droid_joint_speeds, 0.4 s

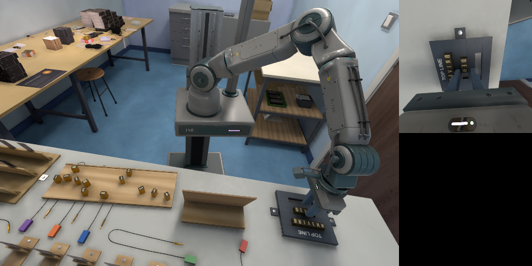R joints -61 52 -45 93 44 54 100, 535 289 850, 0 0 -100, -98 19 0, 25. Torso joints 496. Base. Camera 793 -91 1381, -74 8 -66, 6 100 6

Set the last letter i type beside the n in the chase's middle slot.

[0.07, -0.40, 0.08, 0.60, -0.19, -0.32, -0.84, 0.77, 0.000, 0.000, 0.000, 0.000]
